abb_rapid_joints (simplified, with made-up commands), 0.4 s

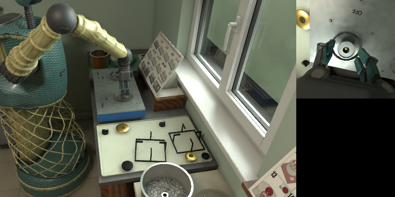R joints 136 15 46 119 -56 -50 48, 586 21 144, 1 0 -100, -42 91 0, 68. Torso joints 553. Base. Camera 983 -1243 1006, -16 81 -57, 97 23 5
MoveAbsJ [135.8,15.5,45.8,119.1,-56.0,-49.8,48.0], v10, fine, tool0;
g_MoveTo 67.7;
Set_torso [553.2];
Set_base [0.0,0.0,0.0];

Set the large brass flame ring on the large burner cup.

MoveAbsJ [140.9,18.6,40.2,119.7,-51.4,-49.7,61.1], v200, fine, tool0;
g_MoveTo 92.8;
